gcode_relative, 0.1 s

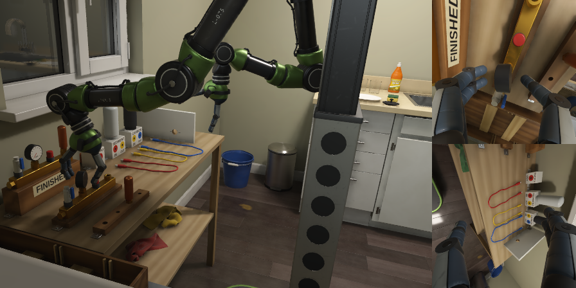R 352 -107 1048, 61 0 -80, 80 0 61, 126, tips 0 -75 146, 12 74 147, -12 74 147. L 573 254 912, 18 4 -98, -96 -22 -18, 57, tips 0 38 146, 12 -37 147, -12 -36 146. Base. Camera -87 1045 1377, 28 -90 -34, -95 -32 5

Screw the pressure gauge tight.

T2 G91 G1 X0.5 Y0.0 Z0.0 A0.0 B-0.1 C12.2 S57.2
